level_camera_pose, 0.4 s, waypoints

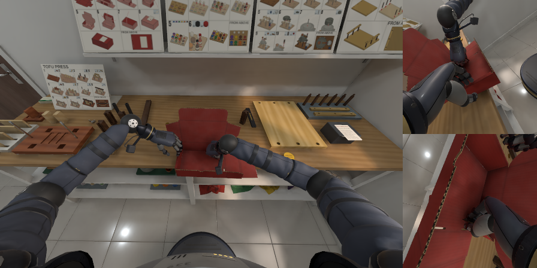R 89 612 390, 42 88 22, -85 30 43, 0, tips 14 35 124, 21 48 125, 3 47 122, -12 45 119, -26 50 108. L -134 536 361, 14 99 0, -99 14 -1, 29, tips 15 -24 124, 21 -69 125, 4 -69 126, -12 -69 121, -27 -72 110. Base. Head 0 48. Camera 1471, 0 74 67, 100 0 0
R522653348542588522415530543000t500500500i500500500m500500500r500500500l500500500 L467634340514599500401514499029t500500500i500500500m500500500r500500500l500500500 B500500500 E500500

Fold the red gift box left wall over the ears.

R523655347544587520416533543000t500501500i500499500m500499500r500499500l500501500 L472630341511599500401511498030t501500500r500499500 E501500
